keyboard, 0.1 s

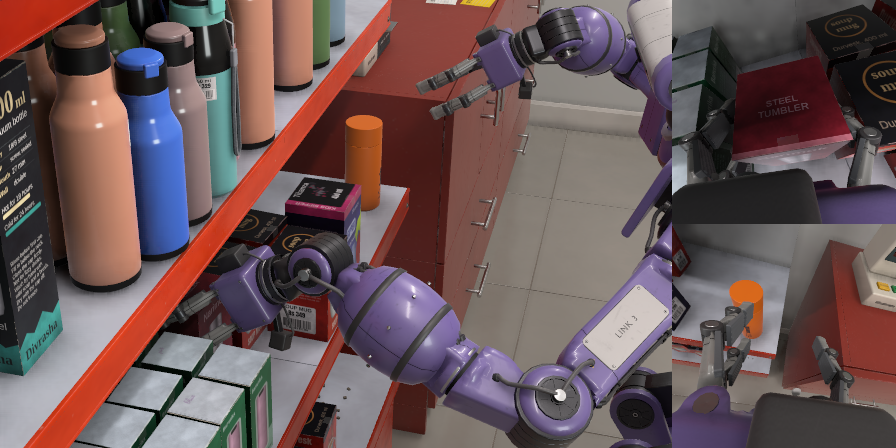R 195 741 1858, -81 53 23, 28 0 96, 90. L -211 845 1257, -80 53 30, 35 0 94, 110. Camera 957, 0 48 87, 100 -1 0

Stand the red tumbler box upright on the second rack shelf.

L> r1 w1 x15
